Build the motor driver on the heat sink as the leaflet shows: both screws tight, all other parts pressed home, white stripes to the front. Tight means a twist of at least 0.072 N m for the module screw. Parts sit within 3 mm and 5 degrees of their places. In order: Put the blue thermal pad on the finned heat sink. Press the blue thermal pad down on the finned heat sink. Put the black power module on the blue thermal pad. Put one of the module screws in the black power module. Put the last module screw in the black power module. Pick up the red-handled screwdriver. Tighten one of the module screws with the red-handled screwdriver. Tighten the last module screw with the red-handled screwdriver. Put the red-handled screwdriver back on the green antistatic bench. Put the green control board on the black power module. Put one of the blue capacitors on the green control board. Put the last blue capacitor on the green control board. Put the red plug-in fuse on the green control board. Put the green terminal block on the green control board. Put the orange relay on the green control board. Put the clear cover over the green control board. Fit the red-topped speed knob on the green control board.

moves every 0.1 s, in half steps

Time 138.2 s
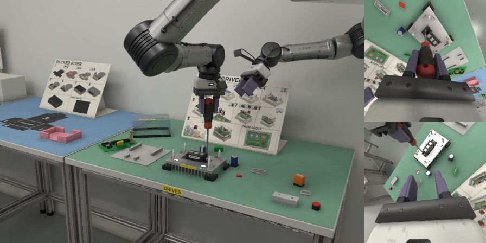C516 R553562560441569459464523590042e660515569 L522573532500600501403501477033e483517460

L500500500500386500500
L498502499500386500500e535532481
L498506499499394502500
L500510500499436502500
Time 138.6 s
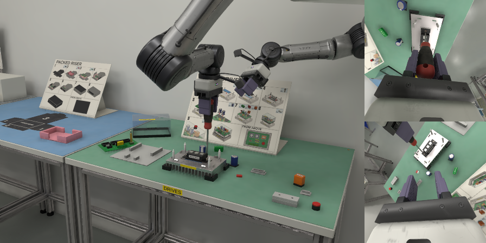C516 R553562560441569459464523590042e660515569 L521573532499600501453500412033e491525456

L501512498500486500500
L499508502500546500500
L501506503500592500500
L502506501502612501500
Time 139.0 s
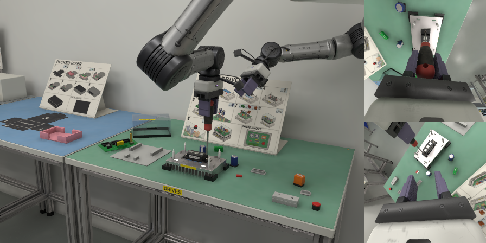C516 R553562560441569459464523590042e660515569 L522574532499600500432500426033e489523457

L503506499503618499500
L502506501502618501500e461460524
L502506501502618501500
L503506499500618500500
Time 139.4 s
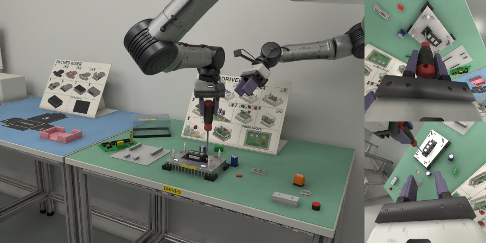C516 R553562560441569459464523590042e660515569 L522574532501600500400501505033e481514462

L503506499502618501500
L501506498502618501500
L501506498502618501500
L501506498502618501500
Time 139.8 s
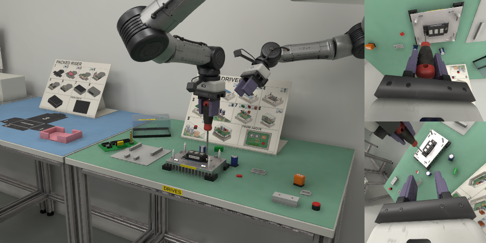C516 R553562560441569459464523590042e660515569 L522574532501600500440501580033e476507467

L501506498502618501500
L499506497502618501500
L499506497502618501500e484464526
L499506497502616501500
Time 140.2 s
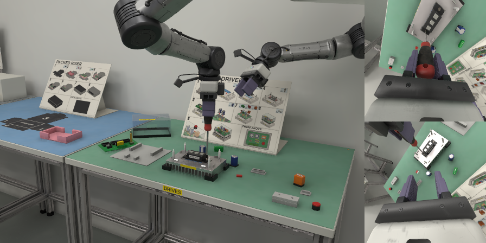C516 R553562560441569459464523590042e660515569 L522574531501600499524501597033e472500473

L498506499502616501500
L498506499502618501500
L498506499502618501500
L498506499502618501500
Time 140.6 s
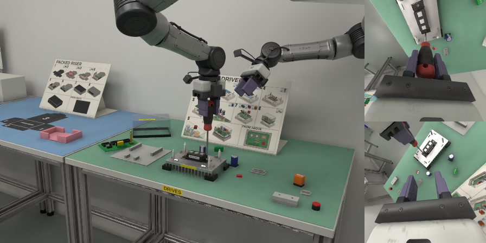C516 R553562560441569459464523590042e660515569 L522574531500600498590501544033e470493479

L498504499502618501500
L498504499502618501500
L498504499502610501500
L498504499500568500500
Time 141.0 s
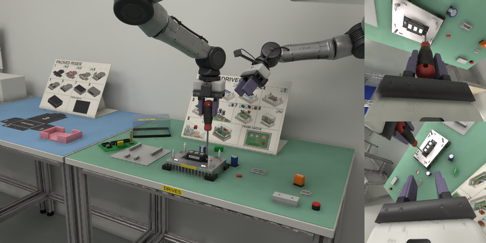C516 R553562560441569459464523590042e660515569 L522574531500600499592500461033e470487485

L498504499502524501500
L500504500502506501500
hold
hold
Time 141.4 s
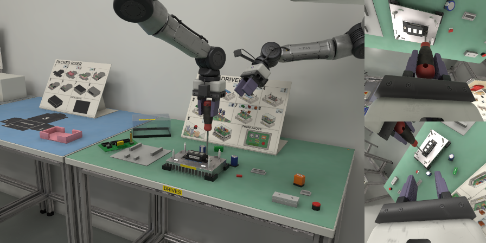C516 R553562560441569459464523590042e660515569 L522574531499600499587500451033e470486485

L498498499502492501500
L498492499502478501500
L500490500500442500500
L500492500500406500500e500518481
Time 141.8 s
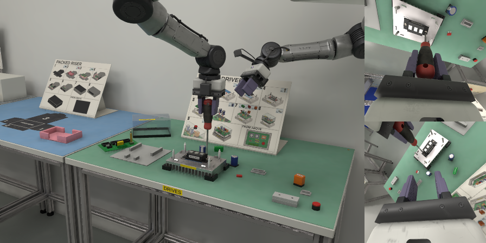C516 R553562560441569459464523590042e660515569 L522573531500600499596500472033e469487483

L501498498500390500500
L503500499500386500500
L503500499500386500500
L502500501499388502500
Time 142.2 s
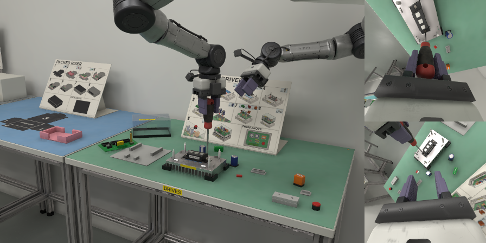C516 R553562560441569459464523590042e660515569 L522573531501600499584500554033e470493478

L499500502499386502500
L501500503500386500500
L502500501500386500500
L500500500500386500500
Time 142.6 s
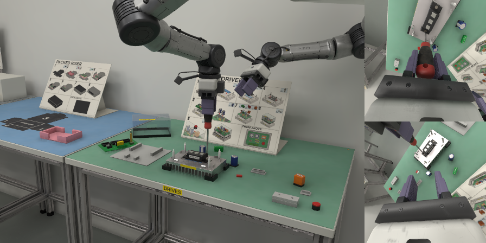C516 R553562560441569459464523590042e660515569 L522573531501600499514501599033e472500472

L500500500502386501500e511526478
L499500502502386501500
L501500503500388500500
L501502503500388500500
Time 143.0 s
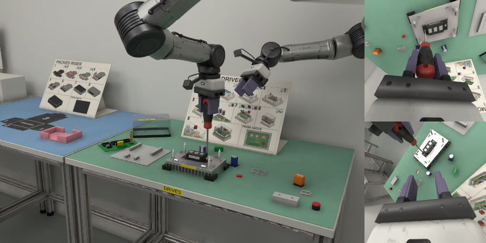C516 R553562560441569459464523590042e660515569 L522573531501600501434500575033e475507467

L500502500500386500500
L498500499500386500500
L498500499500386500500
L499500502500386500500
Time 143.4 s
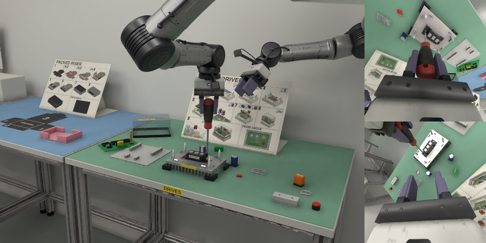C516 R553562560441569459464523590042e660515569 L522573532500600501400500498033e480514461

L499500502500386500500e529530482
L498500499500388500500
L499502497499388502500
L501504498499394502500
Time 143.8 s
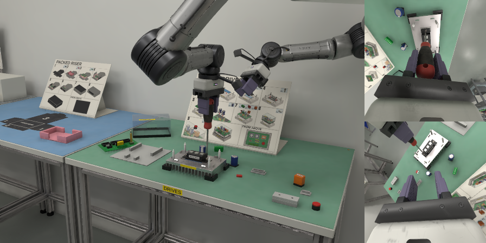C516 R553562560441569459464523590042e660515569 L522573531499600501436500423033e488522457

L500508500500434500500
L500512500500486500500
L499508502502546501500
L501506503502592501500e463468518
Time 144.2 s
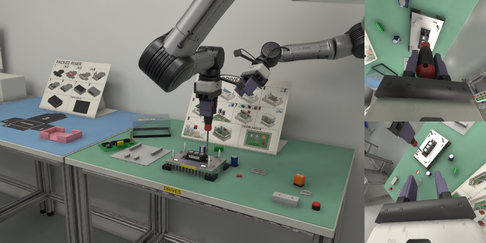C516 R553562560441569459464523590042e660515569 L522574531499600500448500415033e490524456

L502506501500612500500
L502506501500618500500
L503506499503618499500
L503506499503618499500
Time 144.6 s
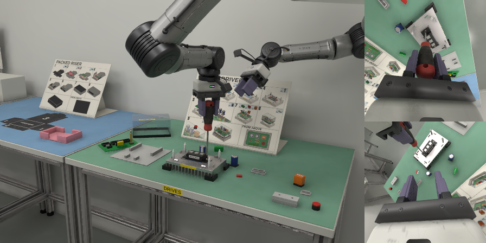C516 R553562560441569459464523590042e660515569 L522574532500600500401500483033e482516461

L503506499502618501500
L503504499502618501500
L503504499500618500500e475464528
L501506498500618500500
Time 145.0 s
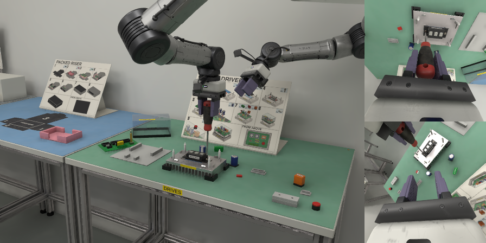C516 R553562560441569459464523590042e660515569 L522574532501600500424501565033e476508467

L501504498502618501500
L501504496502616501500
L501504498502618501500
L498504499500618500500
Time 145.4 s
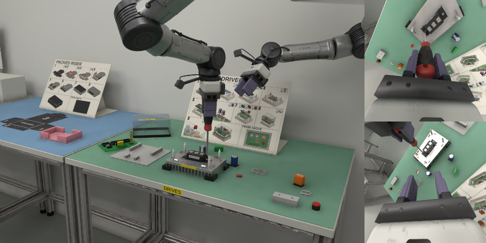C516 R553562560441569459464523590042e660515569 L522574531501600499502501600033e473501472

L498504499502618501500
L499504497502618501500e489464528
L499504497502618501500
L498504499502618501500
